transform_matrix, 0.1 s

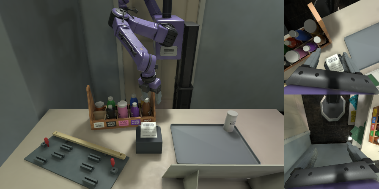R 346 -48 421, 0 0 -100, -13 99 0, 94. L 166 535 194, -14 -22 -97, -82 57 -1, 69. Base. Camera 206 1292 640, 1 -87 -49, -100 -1 -1
right matrix: -0.991 -0.134 0.003 0.346 -0.134 0.991 0.004 -0.048 -0.003 0.003 -1.000 0.421; gripper: 0.094
left matrix: -0.554 -0.821 -0.139 0.166 -0.791 0.571 -0.220 0.535 0.260 -0.012 -0.965 0.194; gripper: 0.069
base: 0.000 0.000 0.000

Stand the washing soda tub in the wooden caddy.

right matrix: -0.991 -0.134 0.003 0.345 -0.134 0.991 0.003 -0.048 -0.004 0.002 -1.000 0.421
left matrix: -0.527 -0.840 -0.127 0.091 -0.814 0.542 -0.209 0.551 0.245 -0.006 -0.970 0.191
